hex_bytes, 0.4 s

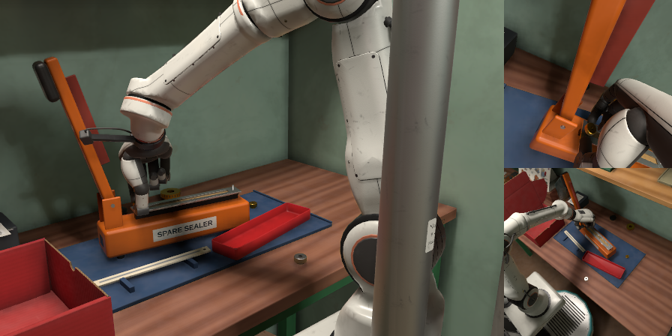R -250 407 1001, -1 100 3, -33 -3 94, 13, tips 24 42 154, 24 93 157, 9 62 105, -14 57 94, -31 56 85. Camera 507, 0 30 95, 100 1 0

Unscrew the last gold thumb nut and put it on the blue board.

8A879F801800800801EB780080080080C7EE7F1800800800800800800800800800
